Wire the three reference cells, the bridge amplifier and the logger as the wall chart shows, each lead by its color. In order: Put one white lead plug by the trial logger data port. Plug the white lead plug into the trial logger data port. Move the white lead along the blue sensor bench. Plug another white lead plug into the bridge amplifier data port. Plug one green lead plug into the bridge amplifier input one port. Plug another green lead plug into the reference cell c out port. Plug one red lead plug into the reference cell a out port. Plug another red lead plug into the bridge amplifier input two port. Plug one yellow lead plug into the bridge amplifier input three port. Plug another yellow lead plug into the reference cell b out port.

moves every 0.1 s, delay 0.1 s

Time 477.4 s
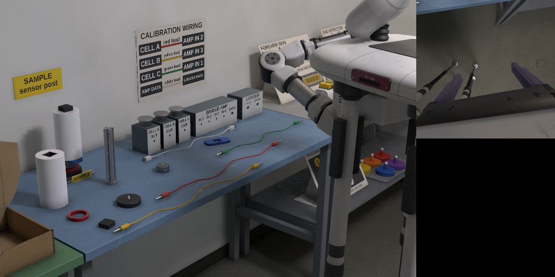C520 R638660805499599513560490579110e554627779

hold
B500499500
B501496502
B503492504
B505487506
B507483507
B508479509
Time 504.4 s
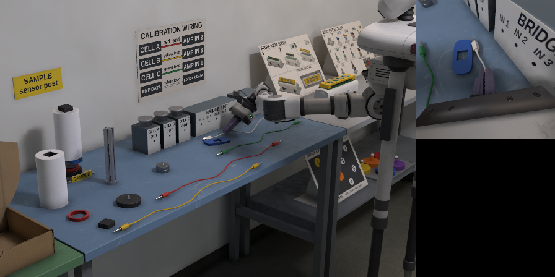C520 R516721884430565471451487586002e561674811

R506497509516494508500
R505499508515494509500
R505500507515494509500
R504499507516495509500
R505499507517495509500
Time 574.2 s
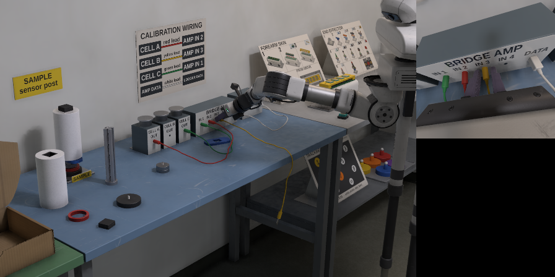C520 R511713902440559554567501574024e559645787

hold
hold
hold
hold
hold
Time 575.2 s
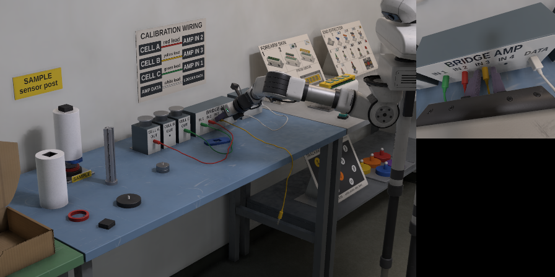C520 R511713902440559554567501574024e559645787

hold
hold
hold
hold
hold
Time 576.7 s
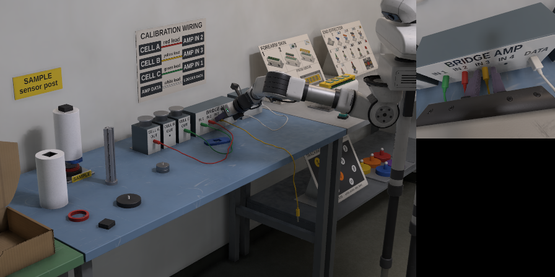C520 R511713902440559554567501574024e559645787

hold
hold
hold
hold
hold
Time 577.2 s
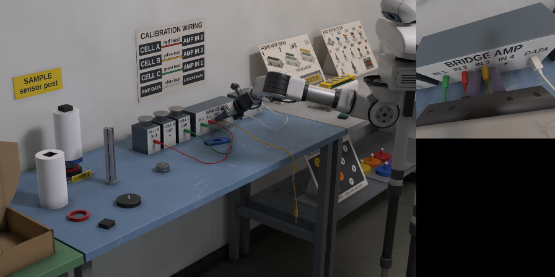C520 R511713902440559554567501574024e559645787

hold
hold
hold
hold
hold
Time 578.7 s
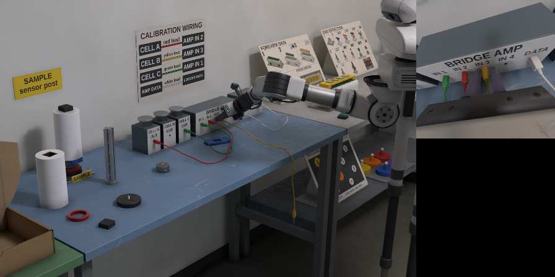C520 R511713901440559554567501574024e559645787

R515478484499493498500
R518480480497488496503e503487492
R519484476496484495500e501495492
R517490471496482494504e499502491
R516496467496482494500e500500492
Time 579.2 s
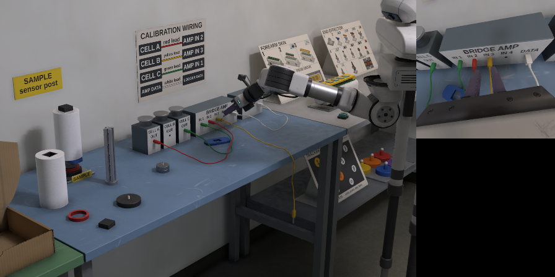C520 R520703891435565539552500586024e561639781

R514501464497482494505
R513503463497482494500
R513504463498481493500
R514504463498481493500e498507488
R514504462498482493503e497512486
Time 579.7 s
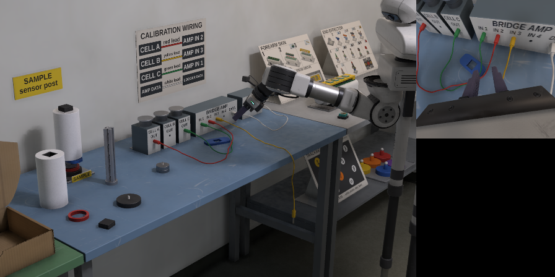C520 R528703872434574514521500598029e561637776

R514505462499482493500
R514504462499481493500
R514504462500481493500
R514505462500482493500
R514506462501482493500e503500481
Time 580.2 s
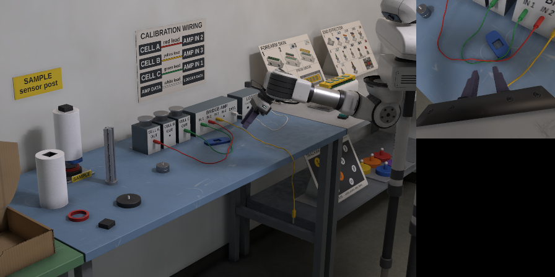C520 R535705852443582493488499599032e561641768

R515506462501481493503
R515506461501481493500
R514506460502482494505
R514506460503482494500
R514507460503481494506e508505469
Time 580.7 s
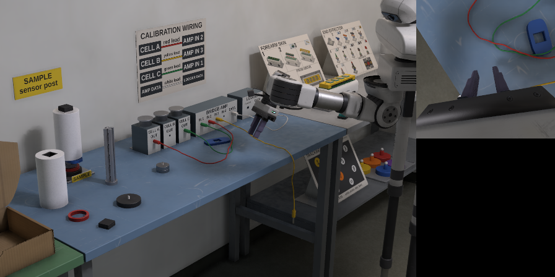C520 R543708831457588480456499590035e563642755

R514508460503482494500e511503468
R514508460503482494500
R514507460504482495500
R514507460504482495503
R514507460504482495500
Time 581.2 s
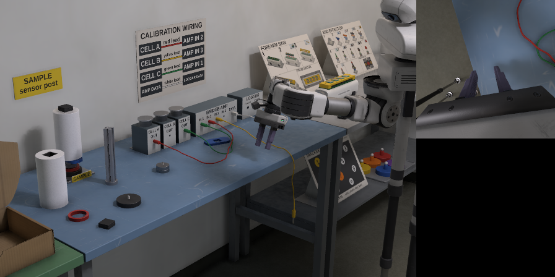C520 R551712809474593475428499570041e569646736

R514508460504482496500e524507463
R513508461505482496500e528507462
R514510462506482496503e532510461
R515515465508483496500e536516461
R517521469509485496503
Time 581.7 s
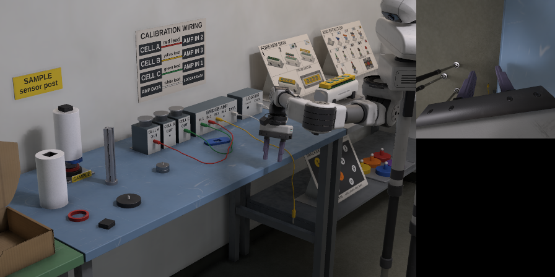C520 R558717788490597479409500542044e584651715

R518532477512488495500
R519542487515492495500
R519548499516496495500e536542478
R518550510516500495503
R517550517516501495500
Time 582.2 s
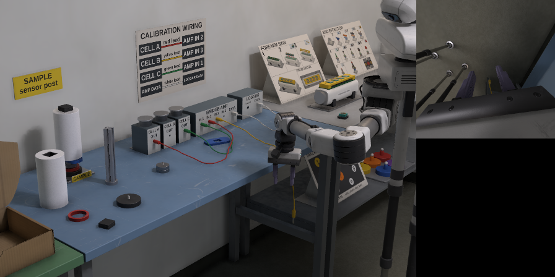C520 R568737781501600503404500527050e605669698

R517549521517500495500
R517547524517498496500
R516545527517496496500
R515542531517494496500
R513538532517493496500
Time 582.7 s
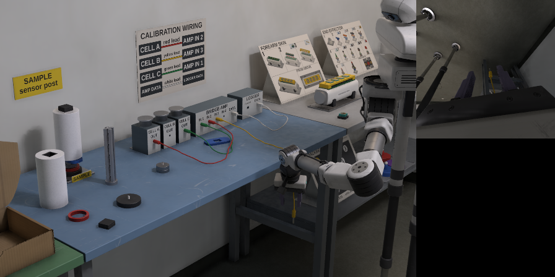C520 R577763794508594534403500524050e618693698

R512533528515493497500
R510527524512493498500
R507519518509495499500
R504513511506497499500
R502506505
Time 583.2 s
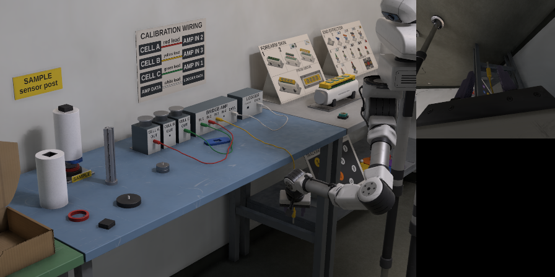C520 R582777806507584554401500514050e629711702

hold
R500500500
hold
R500501501500500500495
R500505509
R500509517500500500487
R501512524
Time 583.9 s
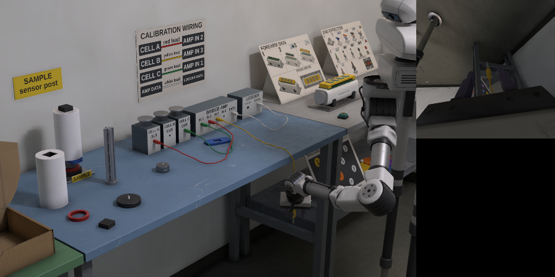C520 R582780809507582557401500512050e630713704

R501513525500500500483
R502510522
R502506517
R501502509
hold
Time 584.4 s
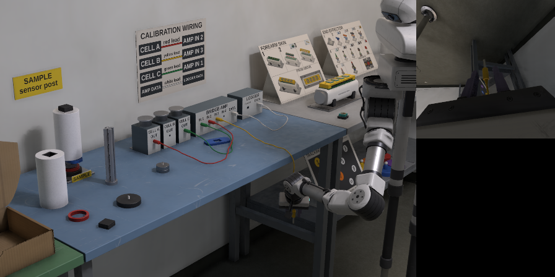C520 R583785821507582557401500513033e624721711

hold
R500500499500500500468
hold
hold
hold
hold
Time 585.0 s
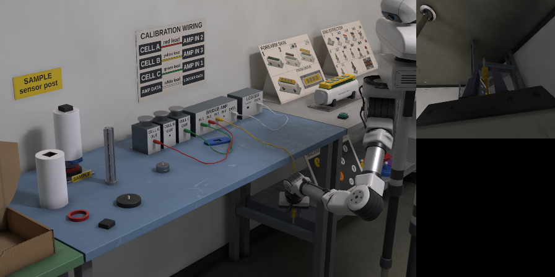C520 R583785821508582557401500513021e624721711

hold
hold
hold
R500493491497502501500
R499485481494504501500
R498477471491507502500
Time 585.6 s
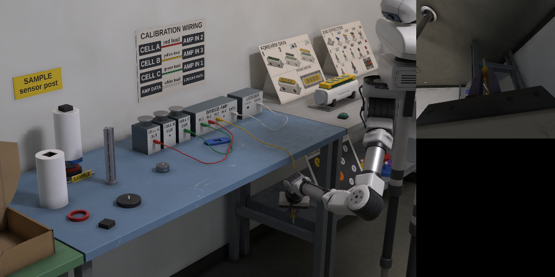C520 R583784820508583555401500514012e623720711

R497472464489509502500
R496466460487511503500
R494462459486512503500
R491459462487512504500
R488458465488512504500
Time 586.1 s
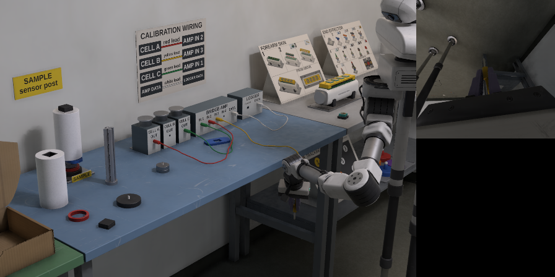C520 R581768801511593535405500530012e617701701

R484456469488513505500
R481454472488514505500
R480453474489513505500
R480453475490513506500
R479454476490514507500
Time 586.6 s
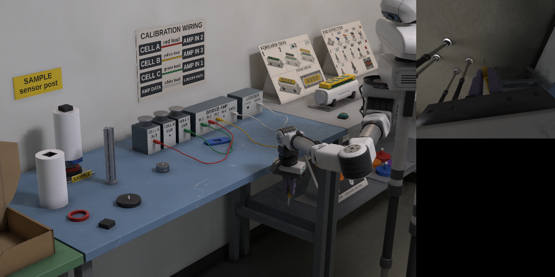C520 R573744784507599511414500552012e609678697

R477456478490514508500
R475460484490513508500
R473465489490513509500
R472471495490513510500e487472509
R471476500491513511500e486475511
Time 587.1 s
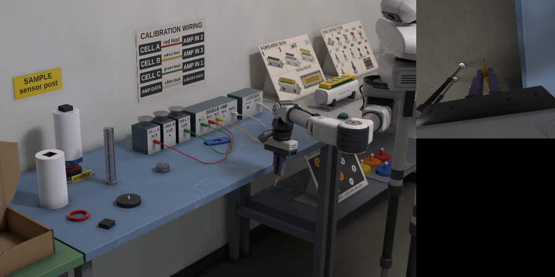C520 R560721774493599493430500572013e606659698

R469480505491513512500
R469483508492513512500
R468486512492512513500
R467489515493512513500
R467491517493512514500
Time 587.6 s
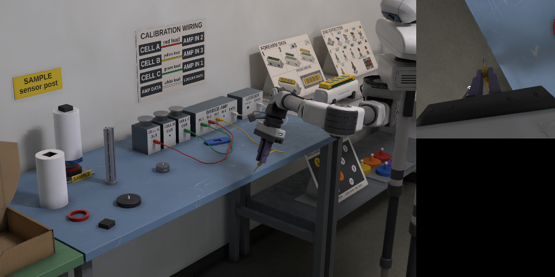C520 R544711777468593481449500586013e597649705

R468492518494512514500e484491515
R468492519495513514500e486492515
R467491519495513514500
R468492519496512515500
R468492520497512515500
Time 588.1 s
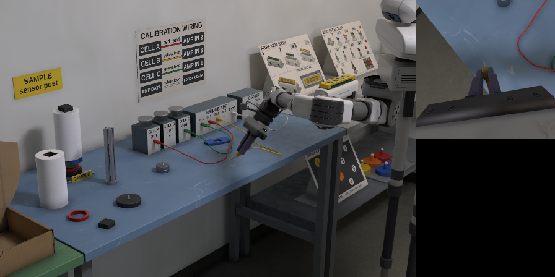C520 R528707786445581481468500595013e588645713

R468492521498513515500
R468492522498513514500
R468494524499515513500
R469496526500516511500
R470498528501517508500
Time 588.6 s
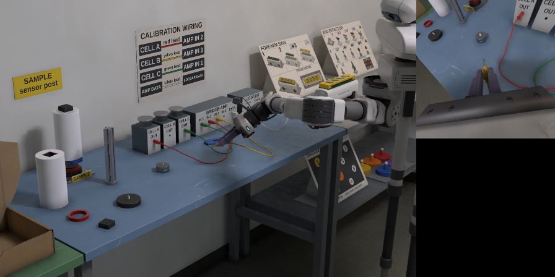C520 R508702799421561495494501600013e583647718

R472500529501518506500
R474502530501519504500
R476504530501520502500
R478506530501520500500e493498509
R481508529500520498500e491491514
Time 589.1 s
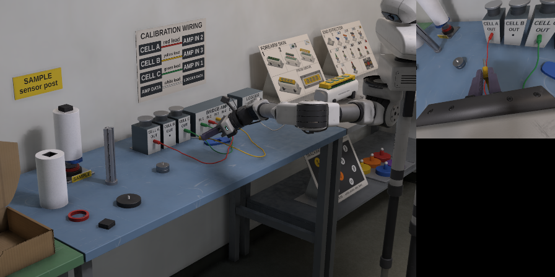C520 R494702814418552523527501596013e579651721

R482508529499520497500e489488518
R482508529499519497500
R480509529499517497500
R479511528499515497500
R479511526500510498500
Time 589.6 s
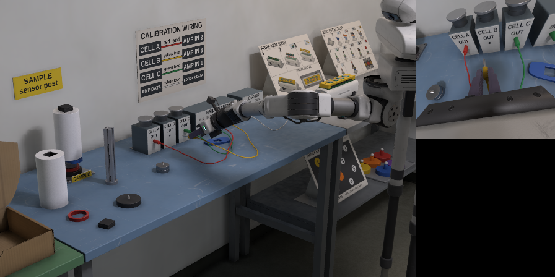C520 R483706830433556548559501581013e572644732

R479511522500506499500
R482511517
R487508512
R494505506
hold
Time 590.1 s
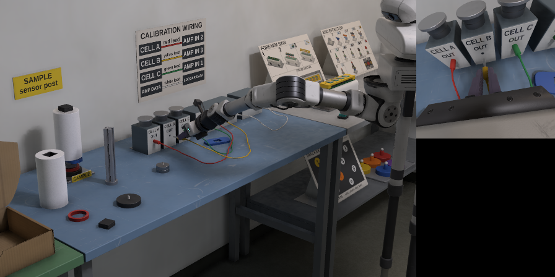C520 R474712841439557555567500574013e565640749

R500500500
hold
R500500500500500501500
R499501502502501503500
R497501502504501504500
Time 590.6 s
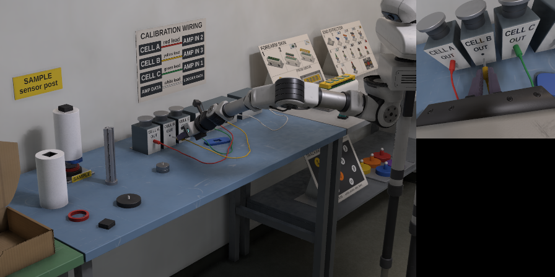C520 R473712842439557555567501574013e565641749

R495500502505501504500
R496499502504501504500
R497499503
R497499502
R497499503
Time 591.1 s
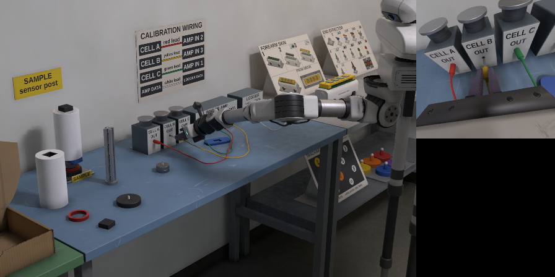C520 R471712843437550559568500573013e564652744

R496500503
R496500503
R497500503
hold
R499500501
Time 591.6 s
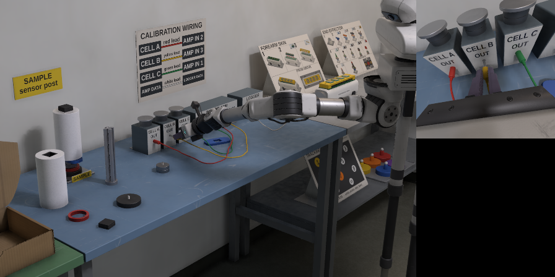C520 R469712844437550559568500573013e563651747

hold
R500500500
R500500501
R495500505
R489500510
R487500513
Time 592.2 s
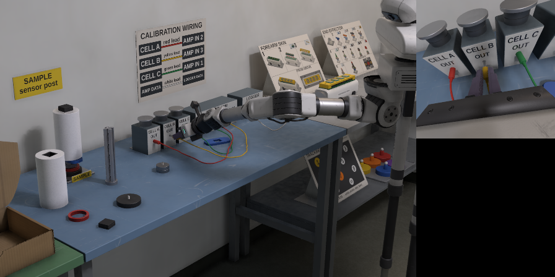C520 R468712845436550559568500573013e563651749

R486500514
R487500512
hold
hold
R498500502
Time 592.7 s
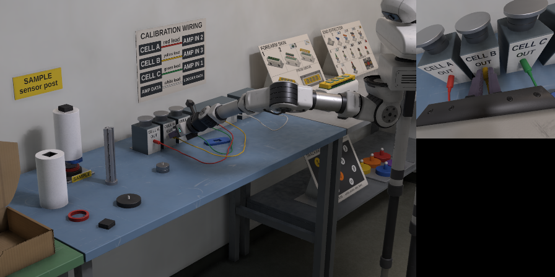C520 R464712849437551559568500573013e561647757

R501500500
hold
hold
R501499501500500500512
hold
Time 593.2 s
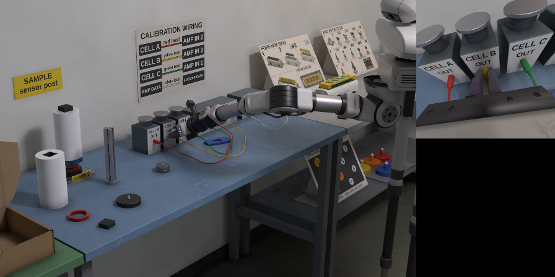C520 R464713849436550559568500573013e561649755

hold
R500500500501501501500
hold
hold
hold
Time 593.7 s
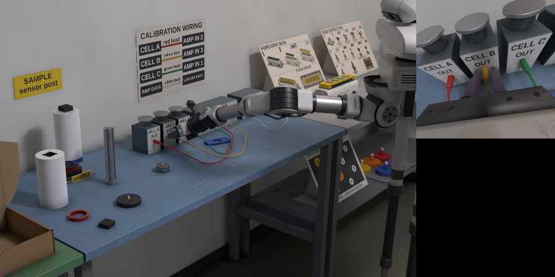C520 R464713849436549559568500573025e561650755

R505491495
R511482490500500500504
R518476484
R523475479500499499510
R529479473
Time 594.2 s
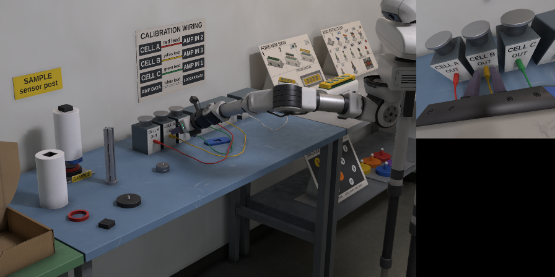C520 R469706845436549559568501573025e564645748

R534484469500500500508
R533489470500500500500
R528493475
R521496482500500499500
R514498488
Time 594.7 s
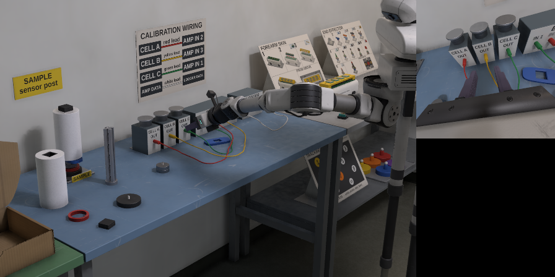C520 R485698830436549558567500574038e576640729

R507499494
R502500498500500500503
hold
hold
hold
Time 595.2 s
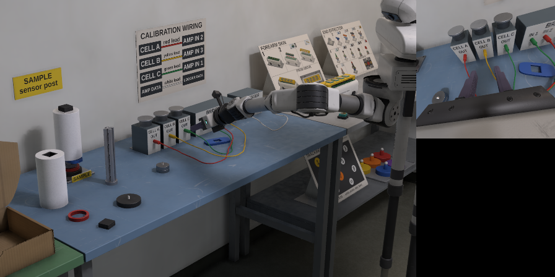C520 R489697827436550558567500574038e579639725

hold
hold
hold
hold
hold
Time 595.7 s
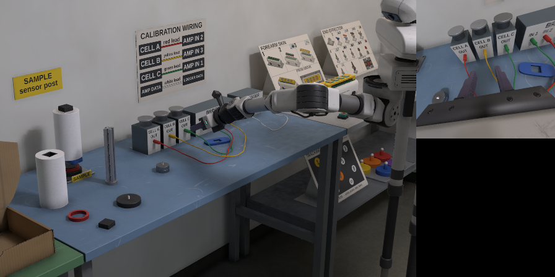C520 R489697827436550558567500574041e579639725

hold
hold
hold
hold
hold
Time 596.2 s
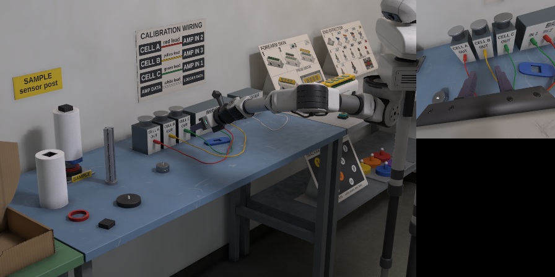C520 R489697827436550558567500574041e579639725

done
